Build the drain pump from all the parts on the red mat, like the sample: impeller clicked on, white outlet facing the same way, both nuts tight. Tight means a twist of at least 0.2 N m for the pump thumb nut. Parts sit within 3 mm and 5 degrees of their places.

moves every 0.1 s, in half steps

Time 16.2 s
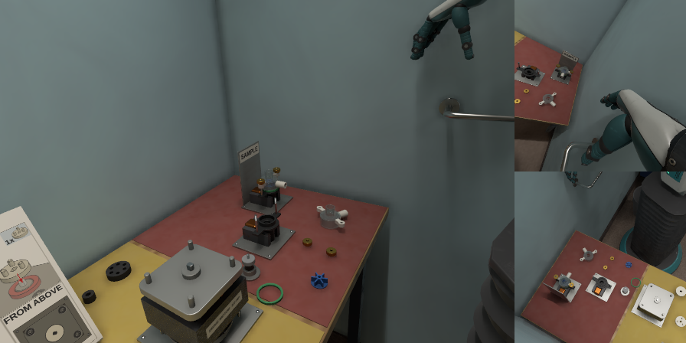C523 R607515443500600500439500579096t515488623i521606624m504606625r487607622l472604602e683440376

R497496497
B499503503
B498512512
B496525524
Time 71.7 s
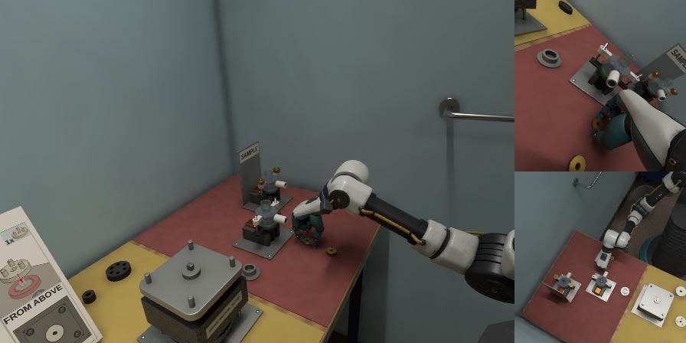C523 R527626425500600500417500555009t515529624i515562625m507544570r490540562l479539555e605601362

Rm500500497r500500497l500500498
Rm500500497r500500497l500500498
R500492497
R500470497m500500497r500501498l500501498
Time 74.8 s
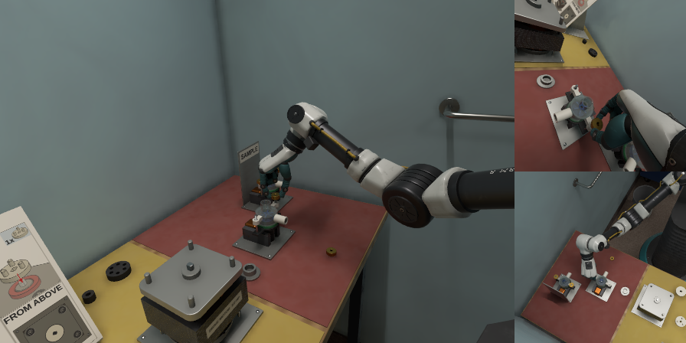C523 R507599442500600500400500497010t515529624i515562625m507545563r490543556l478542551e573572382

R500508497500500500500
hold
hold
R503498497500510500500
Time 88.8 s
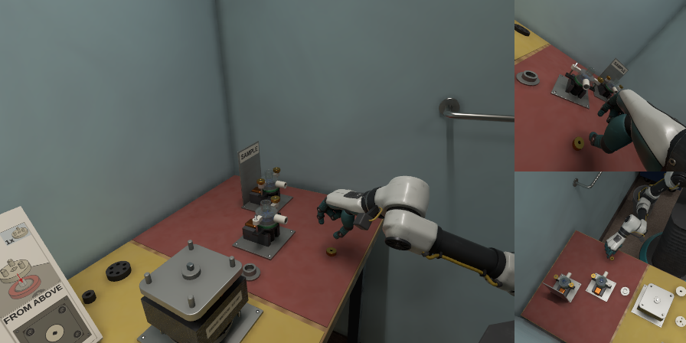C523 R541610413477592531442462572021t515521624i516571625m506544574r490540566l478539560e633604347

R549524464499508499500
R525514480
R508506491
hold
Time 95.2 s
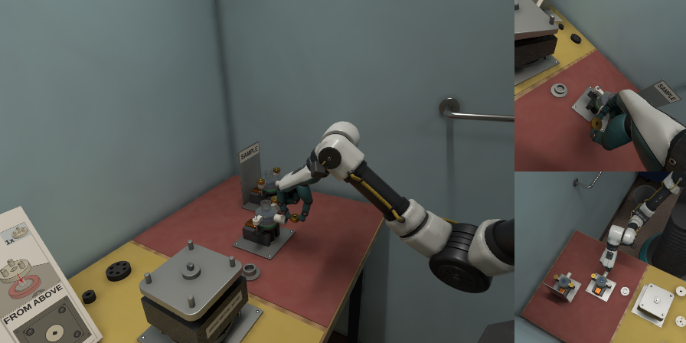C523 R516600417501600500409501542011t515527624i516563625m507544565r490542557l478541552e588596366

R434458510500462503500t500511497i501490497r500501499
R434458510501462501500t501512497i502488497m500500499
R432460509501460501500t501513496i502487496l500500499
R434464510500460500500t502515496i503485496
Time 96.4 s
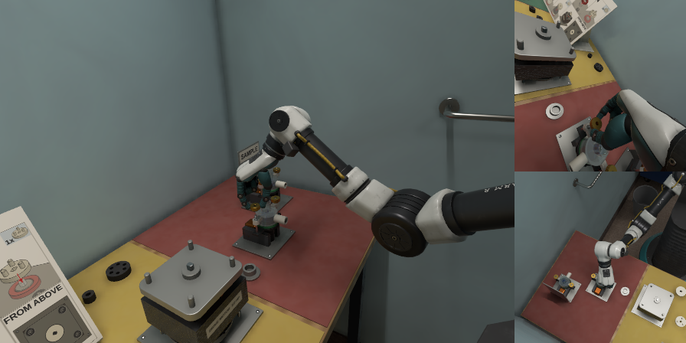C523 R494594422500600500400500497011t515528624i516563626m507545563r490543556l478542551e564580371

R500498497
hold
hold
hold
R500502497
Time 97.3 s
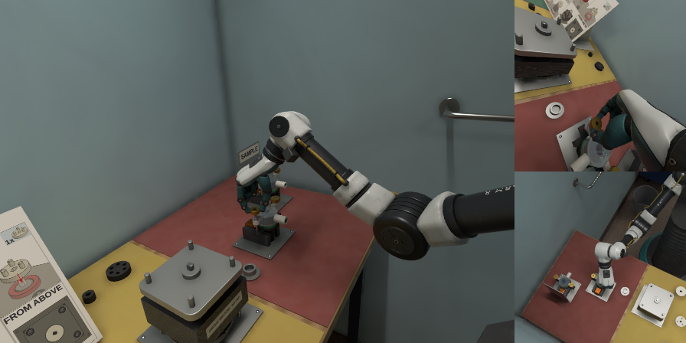C523 R493597422499600501400499497011t515528624i516564626m507545564r490543557l478542552e565581370

R500514497
R500512497
R500510497t502506498
Rt502507498
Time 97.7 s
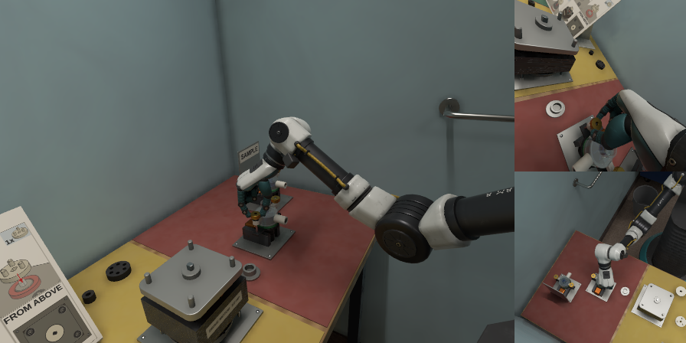C523 R493600422499600501400499498011t515528624i516563626m507545564r490543557l478542552e566582370

Rt502508498i501494498
Rt502510498i501492498
Rt502511497i501490497m500500499
Rt502513497i501489497r500500499l500500499
R500498497500504500500t503515496i502487496
R500498497500514500500t502516496
R501498496500524500500
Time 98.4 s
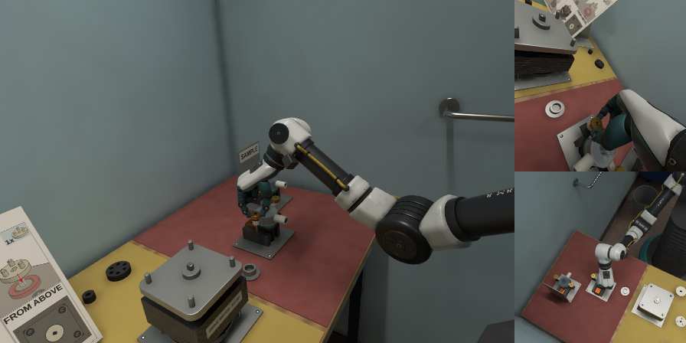C523 R493600422499600501400499499011t515528624i515562625m507545563r490543556l478542551e566583369

R501498496500534500500t503516496
R500498497500540500500
R500498497500540500500
R500498497500540500500
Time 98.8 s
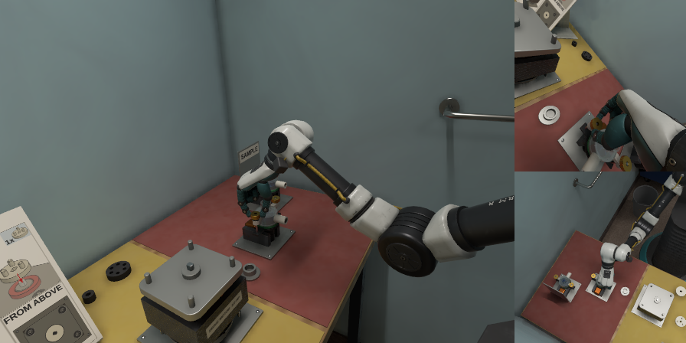C523 R493600422500600500403500526010t514528624i516562625m507545563r490543556l478542551e565587365

R500498497501542499500
R500498497501542499500
R500498497501540501500
R501498499501540501500
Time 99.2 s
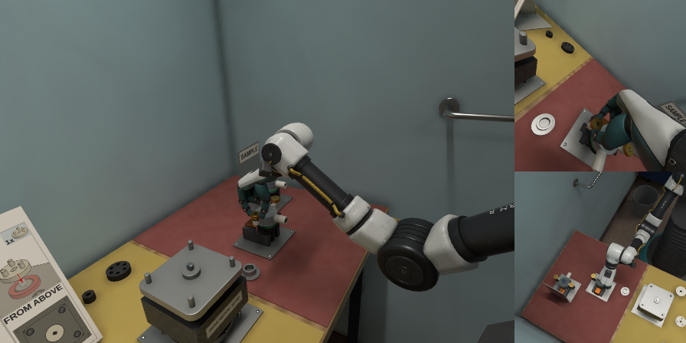C523 R493600422500600501414499551010t514528624i516562625m507545563r490543556l478542551e563589360

R501498499500542500500t506516496
R500498497501538499500
R500498497501532499500
R500498497500522500500
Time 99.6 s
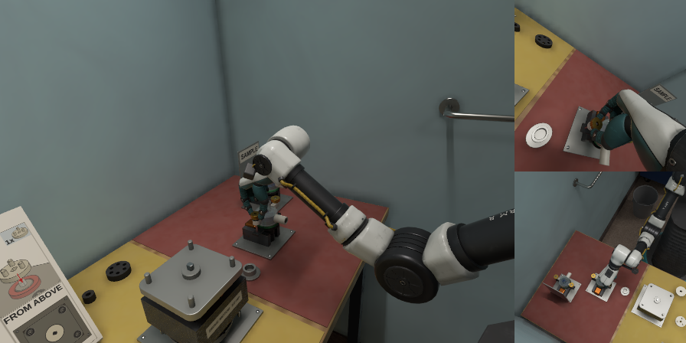C523 R494600422500600501430499571010t515528624i516562625m507545563r490543556l478542551e560590355

R500498497500512500500
hold
hold
hold
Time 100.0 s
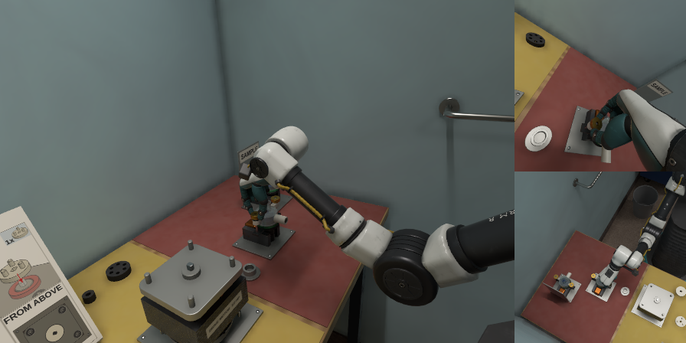C523 R494600422500600501433499575011t515528624i516562625m507545563r490543556l478542551e559590354

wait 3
Rt502508498i501493498
Rt500501500i500499500
Rt500498500i500502500
Rt501496500i500504500
Rt501492500i500510500m500500502r500499502l500499501
Rt501492500i500510500m500497504r500497503l501497503
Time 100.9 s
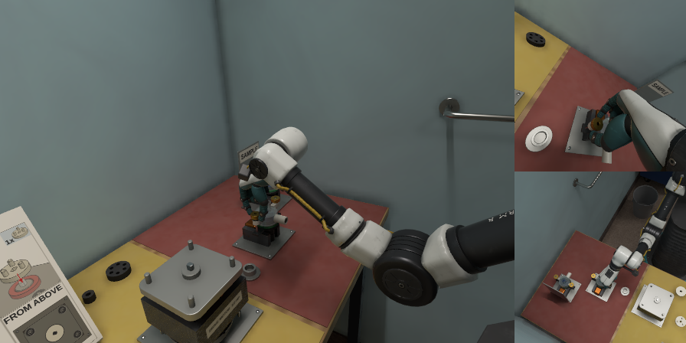C523 R494601422500600501433500575017t515524624i516567625m507545563r490543556l478541551e559590354

Rt500496500i500507500m500499509r500498506l501498505
Ri500502500m500499507r500499504
R503498497506498506500m500501506r500500503l500500503
R506502494517496517500m499501503r500500502l500501503
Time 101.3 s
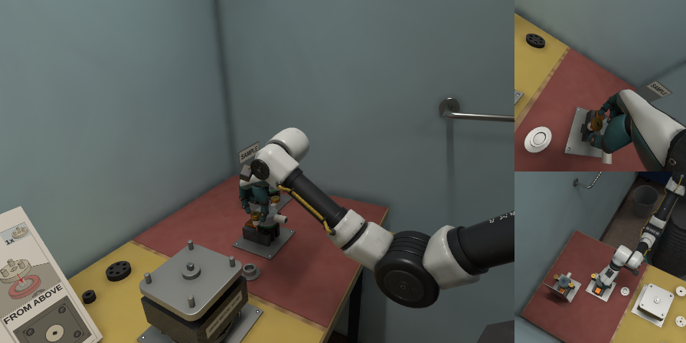C523 R494601422497600503433496574024t515520624i516574625m507543572r490540562l479539556e560591354

R508506491526492525500r500500502
R510506490530492530500m500500501r500500502l500500502
R508506491530492530500m500500501r500500502
R507508493530492530500r500500502l500500501
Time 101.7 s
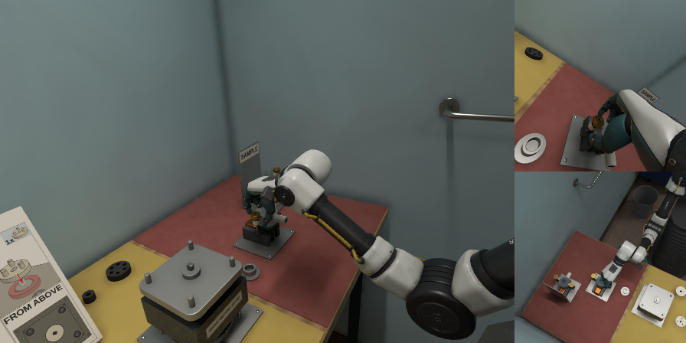C523 R495602421477595522433468567024t515520624i516574625m506543574r490540564l478539558e571601347

R516506493526494523500r500500502l501500501
R534502491513496513500
R541498484
R538498476
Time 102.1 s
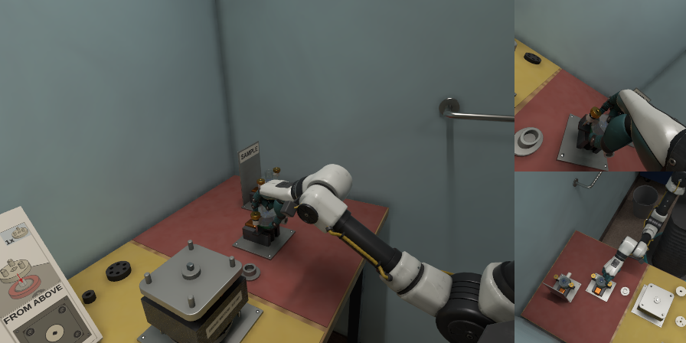C523 R500603420469591529434458562026t515520624i515578626m506544574r490540566l479539559e582607344

R521498467i500495499
R501496459i501492499
R483496460i501492499
R463496469i502493500
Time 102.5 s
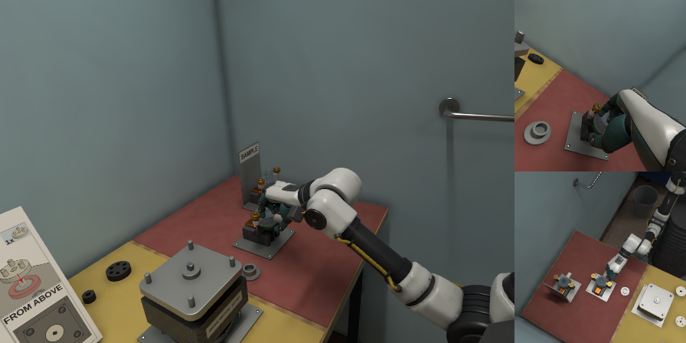C523 R502603414469590529435457563022t515520624i515570624m506543574r490540566l479539559e583609338

R453500487
R462498513i501501501
R482500530i500504501
R503498537i500504500
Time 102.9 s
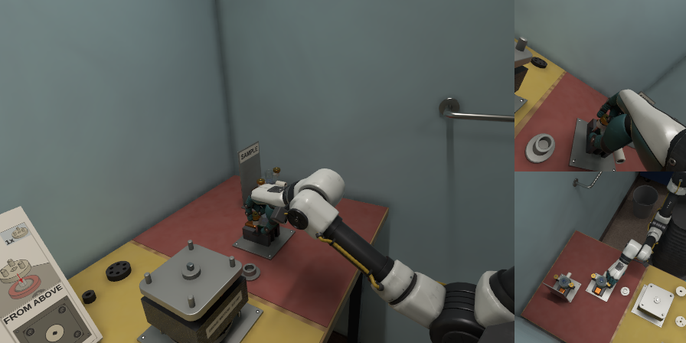C523 R494603416469591528434458562022t515520624i517569625m506544574r490540566l479539559e577607339

R520496531i498506500
R534496520i498504500
R538496501i498500500
R535494481i499497500
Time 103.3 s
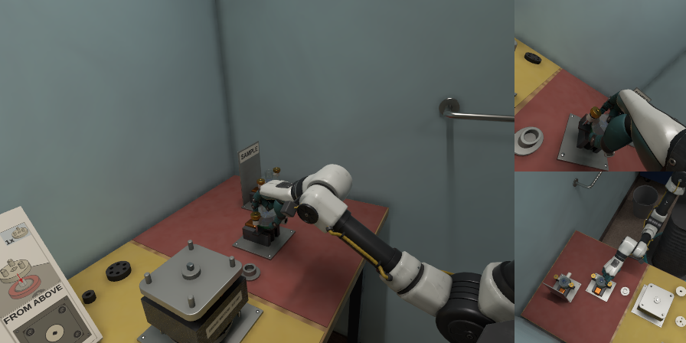C523 R500603420469591529434458562026t515520624i514578626m506544574r490540566l479539559e582607344

R520496466i500495499
R501496459i500494499
R483496463i501493499
R463496469i502493500
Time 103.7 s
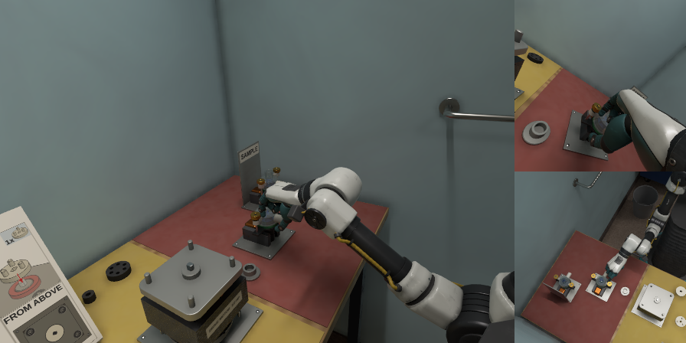C523 R502602415469590529435457563022t515520624i514570624m506543574r490540566l479539559e583609339

R453500485i501497500
R460500511i501501501
R480498531i500504501
R502498538i500503501
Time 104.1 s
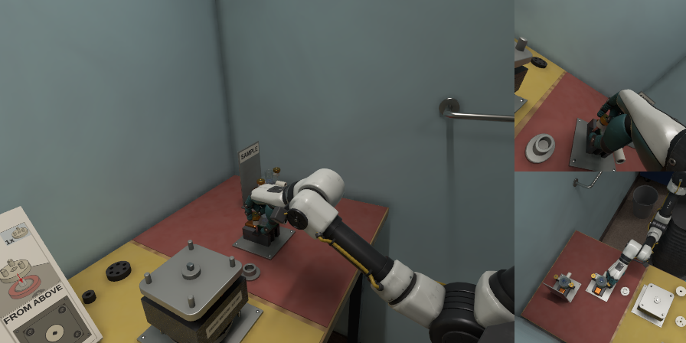C523 R494603416469591528434458562022t515520624i516570625m506544574r490540566l479539559e577607339

R520496531i499504500
R535494518i498503500
R540494500
R535496481
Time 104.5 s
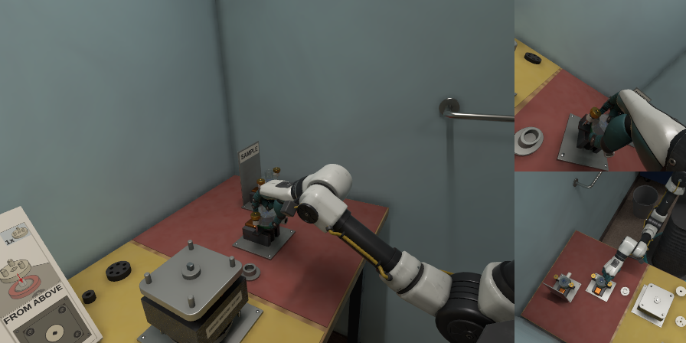C523 R500603420469591529434458562026t515520624i514577626m506544574r490540566l479539559e582607344

R520496466i500495499
R501496459i501495499
R483496463i502494499
R463498469i502494499
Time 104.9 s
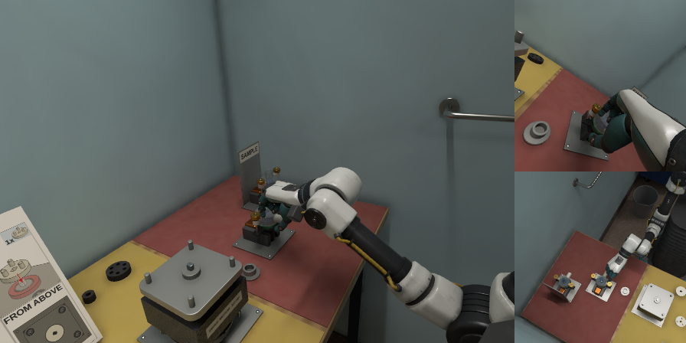C523 R502603414469590529435457563022t515520624i515570624m506543574r490540566l479539559e583609338

R453500487i501498500
R462502513i500501501
R480498531i500503501
R502498538i500505501
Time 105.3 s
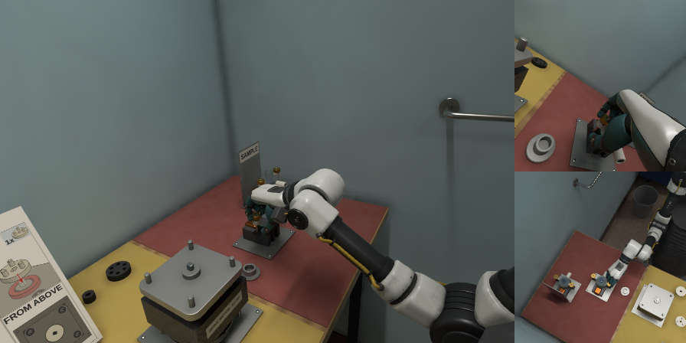C523 R494603416469591528434458562021t515520624i516569625m506544574r490540566l479539559e577607339

R519496532i499506501
R534494520i498505501
R538494498
R534496480i499498500
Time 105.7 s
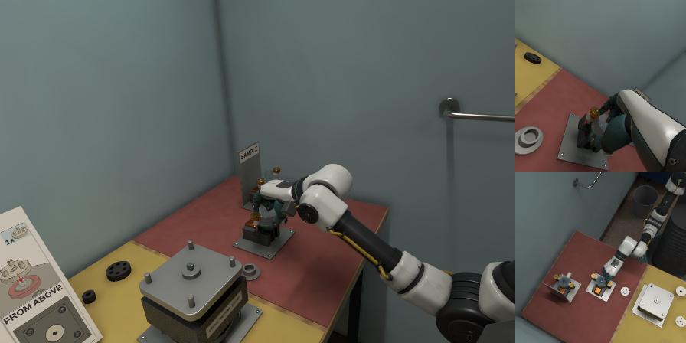C523 R500603420469591529434458562026t515520624i514579626m506544574r490540566l479539559e582607344

R523496474i500496500
R510496482i501493499
Ri501492499
hold
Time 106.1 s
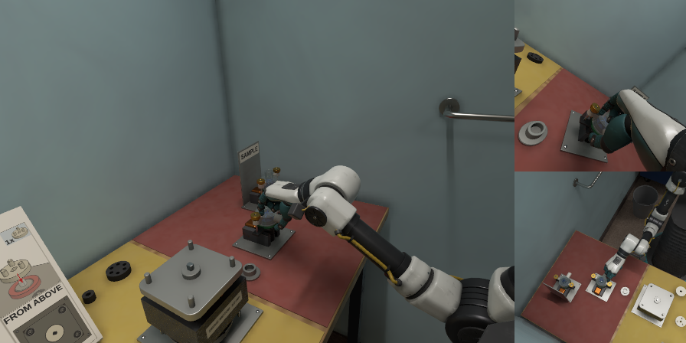C523 R503603418469591529434458562025t515520624i514575625m506543574r490540566l479539559e585608342

Ri501494499
R499498493
R493498482i502495500
R487498470
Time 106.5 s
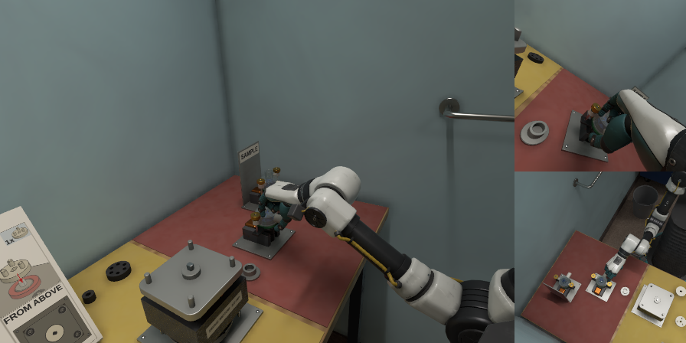C523 R503603416469591529434458563022t515520624i514570625m506543574r490540566l479539559e584608341

R473498470i502498500
R462496482
R465496504i500503500
R475496523i499506501
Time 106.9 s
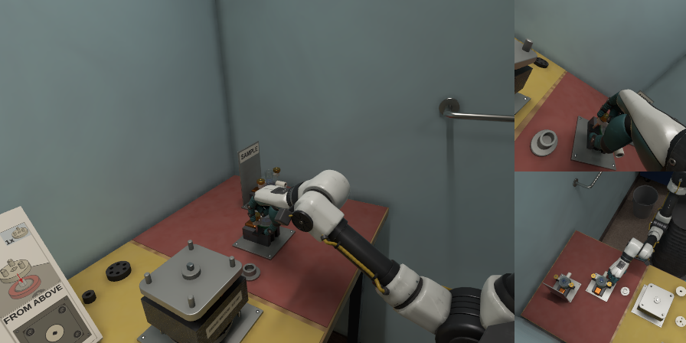C523 R496603414469591529434458562021t515520624i517568624m506544574r490540566l479539559e578608337

R493496533
R509496534i498506501
R527496527i498506501
R538496515i498502500
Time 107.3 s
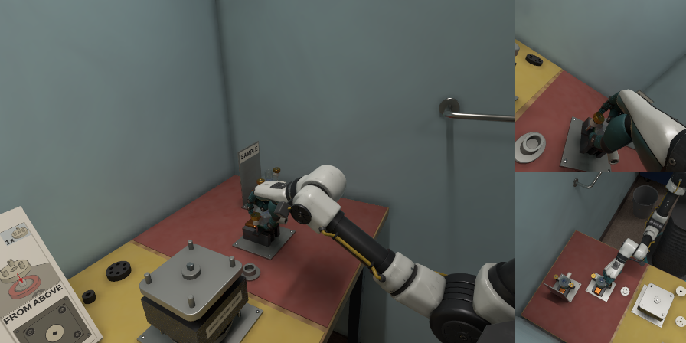C523 R497603420469591529434458562025t515520624i515577626m506544574r490540566l479539559e579606343

R534496508
R523494508i499498499
R510496507i500497500
hold
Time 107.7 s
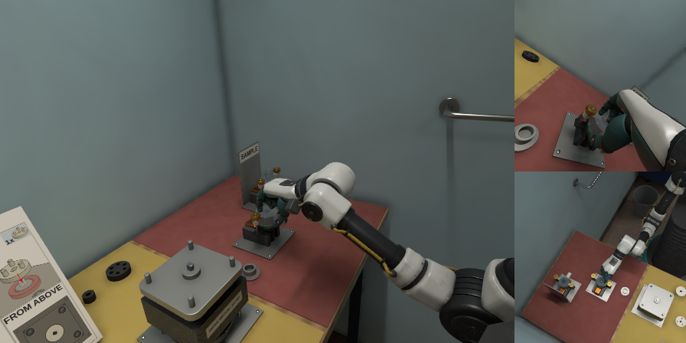C523 R502603422469591529434458562025t515520624i514575625m506544574r490540566l479539559e585607346

hold
hold
hold
R504496476
R507498456
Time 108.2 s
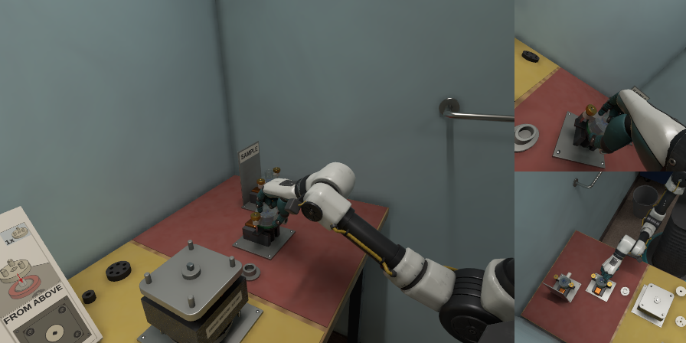C523 R502603421469591529434458562024t515520624i515574626m506544574r490540566l479539559e585607345

R500498449
R486498458
R467496470i502498499
R455500483
